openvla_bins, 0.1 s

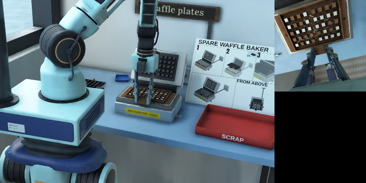R 22 25 1544, -5 92 38, 94 17 -29, 35. Base. Camera 713, 4 -92 -39

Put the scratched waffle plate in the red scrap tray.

129 120 125 128 128 128 0 128 128 128
